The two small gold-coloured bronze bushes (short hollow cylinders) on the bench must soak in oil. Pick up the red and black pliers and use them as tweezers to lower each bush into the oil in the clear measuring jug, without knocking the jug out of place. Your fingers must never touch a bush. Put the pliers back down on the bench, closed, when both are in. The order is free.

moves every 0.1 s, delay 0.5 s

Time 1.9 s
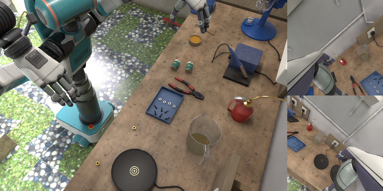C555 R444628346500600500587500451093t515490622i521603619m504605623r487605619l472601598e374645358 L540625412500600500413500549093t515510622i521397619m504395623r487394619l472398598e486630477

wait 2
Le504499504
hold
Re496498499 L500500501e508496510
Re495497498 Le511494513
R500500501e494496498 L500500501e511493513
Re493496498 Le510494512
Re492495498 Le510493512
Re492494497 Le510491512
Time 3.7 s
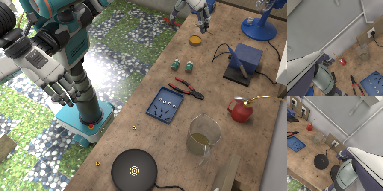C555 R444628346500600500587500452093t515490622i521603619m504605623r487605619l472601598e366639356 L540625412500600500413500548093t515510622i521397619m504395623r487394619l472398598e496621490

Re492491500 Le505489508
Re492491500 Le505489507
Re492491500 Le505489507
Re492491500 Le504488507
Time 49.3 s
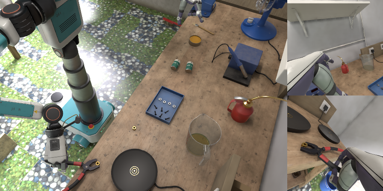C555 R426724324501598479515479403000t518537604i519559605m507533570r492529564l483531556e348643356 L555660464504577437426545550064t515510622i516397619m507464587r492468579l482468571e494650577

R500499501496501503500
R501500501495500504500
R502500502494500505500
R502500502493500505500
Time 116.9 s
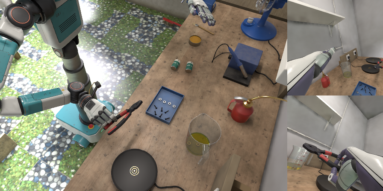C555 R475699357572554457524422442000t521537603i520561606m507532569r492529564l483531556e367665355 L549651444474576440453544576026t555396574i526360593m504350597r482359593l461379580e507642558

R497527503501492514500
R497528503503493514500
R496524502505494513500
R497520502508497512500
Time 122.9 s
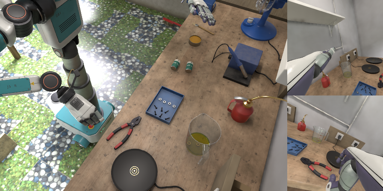C555 R458696361533594502569477432020t516521605i517575605m507536587r491531578l482532570e345641357 L549651444474576440453544576026t555396574i526360593m504350597r482359593l461379580e507642558

hold
hold
hold
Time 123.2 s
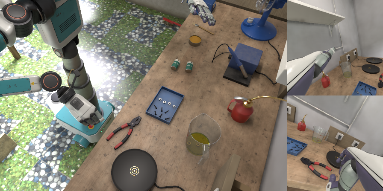C555 R458696361533594502569477432020t516521605i517575605m507536587r491531578l482532570e346641357 L550651444474576440453544576026t555396574i526360593m504350597r482359593l461379580e507642558

R501500500
done
